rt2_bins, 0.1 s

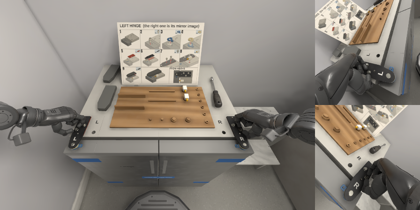R 390 -342 8, 3 1 -100, 96 27 3, 7, tips 18 31 106, 18 62 108, 6 43 73, -10 41 64, -21 39 58. L 392 335 7, 2 -2 -100, -72 70 -3, 6, tips 17 -31 106, 18 -63 108, 7 -43 74, -10 -41 64, -22 -39 58. Base. Head 0 43. Camera 126 0 468, 65 0 -76, 0 -100 0

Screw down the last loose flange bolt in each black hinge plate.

0 128 128 128 128 128 154 237 128 128 128 128 128 128 128 128 128 128 128 128 128 128 128 128 128 128 128 128 154 237 128 128 128 128 128 128 128 128 128 128 128 128 128 128 129 128 128 128 128 128
